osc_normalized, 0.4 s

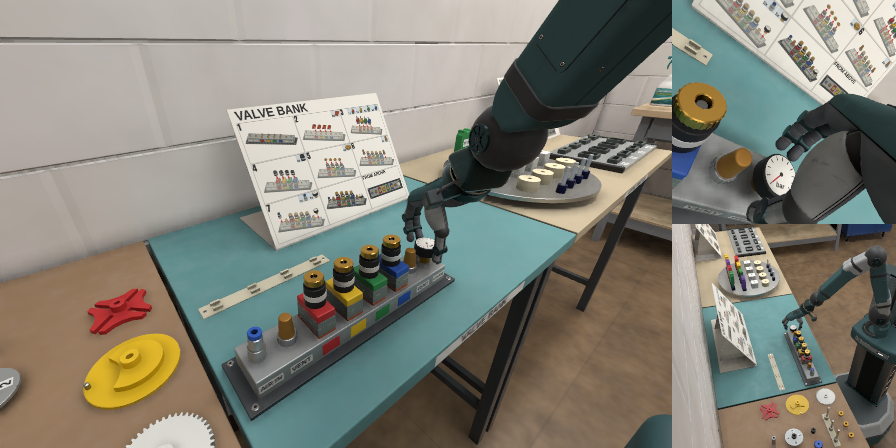R 347 -342 70, -4 -4 -100, 67 -74 1, 56, tips 16 10 125, 22 82 126, 4 81 126. Base. Camera 297 139 360, 36 -80 -47, -92 -40 -2

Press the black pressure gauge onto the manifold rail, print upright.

[-0.036, 0.039, 0.216, 0.010, -0.008, -0.019, -0.66, 0.000, 0.000, 0.004, 0.000, 0.017, 0.000, 0.006, 0.034, 0.001, 0.000, 0.000, 0.000]
